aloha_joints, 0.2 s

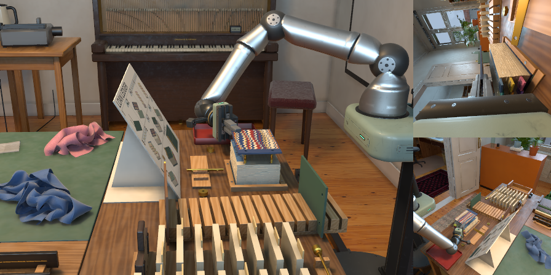R joints 29 72 34 86 42 83 131, 528 145 103, -34 94 -1, -1 -1 -100, 4. Torso joints 524. Base. Camera 689 1434 575, -5 -93 -35, -100 6 1
[0.513, 1.250, 0.596, 1.498, 0.736, 1.451, 2.280, 0.04, 0.524, 0.000, 0.000, 0.000]

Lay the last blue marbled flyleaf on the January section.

[0.505, 1.233, 0.581, 1.510, 0.734, 1.421, 2.290, 0.00, 0.524, 0.000, 0.000, 0.000]
